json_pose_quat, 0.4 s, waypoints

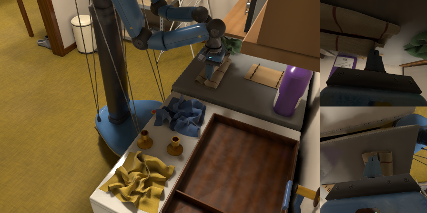R 514 -137 917, 0 0 -100, -100 1 0, 2. L 517 83 915, 64 0 -77, 0 100 0, 2. Base. Camera 757 -1108 1610, -33 66 -67, 89 45 0
{"right": {"position": [0.514, -0.137, 0.917], "rotation": [0.000, 0.704, -0.710, 0.001], "gripper": 0.002}, "left": {"position": [0.517, 0.083, 0.915], "rotation": [0.340, 0.002, 0.940, 0.000], "gripper": 0.002}, "base": [0.000, 0.000, 0.000]}

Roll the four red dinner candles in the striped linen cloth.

{"right": {"position": [0.541, -0.138, 0.925], "rotation": [0.000, 0.704, -0.710, 0.002], "gripper": 0.003}, "left": {"position": [0.540, 0.083, 0.920], "rotation": [0.287, 0.003, 0.958, 0.000], "gripper": 0.003}}
